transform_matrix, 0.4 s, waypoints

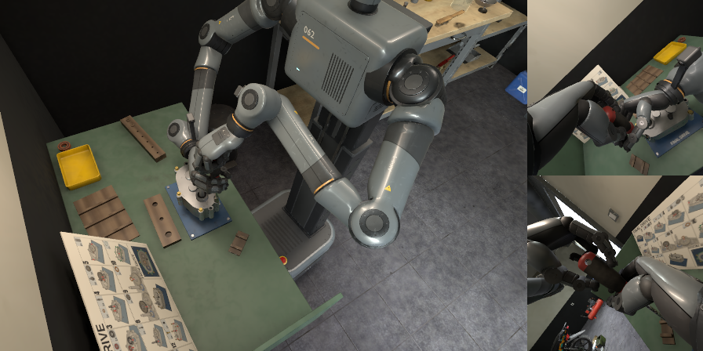R 419 -5 1085, -49 87 1, 87 49 -1, 4, tips 17 37 123, 24 58 124, 6 57 125, -14 57 121. L 436 -31 1137, 0 0 -100, -98 21 0, 29, tips 17 -24 123, 26 -69 124, 6 -70 124, -13 -40 66. Base. Camera 698 392 1807, -42 -39 -82, -77 62 10
right matrix: 0.014 0.872 -0.490 0.419 -0.006 0.490 0.872 -0.005 1.000 -0.009 0.012 1.085; gripper: 0.004; thumb: 0.017 0.037 0.123; index: 0.024 0.058 0.124; middle: 0.006 0.057 0.125; ring: -0.014 0.057 0.121
left matrix: -0.214 -0.977 -0.001 0.436 -0.977 0.214 -0.001 -0.031 0.001 0.001 -1.000 1.137; gripper: 0.029; thumb: 0.017 -0.024 0.123; index: 0.026 -0.069 0.124; middle: 0.006 -0.070 0.124; ring: -0.013 -0.040 0.066
base: 0.000 0.000 0.000

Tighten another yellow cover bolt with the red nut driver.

right matrix: 0.015 0.870 -0.492 0.419 -0.005 0.492 0.870 -0.006 1.000 -0.011 0.012 1.085; thumb: 0.016 0.037 0.124; index: 0.024 0.056 0.125; ring: -0.014 0.058 0.121
left matrix: -0.216 -0.976 -0.001 0.435 -0.976 0.216 0.002 -0.031 -0.001 0.001 -1.000 1.137; gripper: 0.012; thumb: 0.018 -0.034 0.122; index: 0.026 -0.067 0.124; middle: 0.006 -0.067 0.124; ring: -0.013 -0.040 0.063
base: 0.000 0.000 0.001
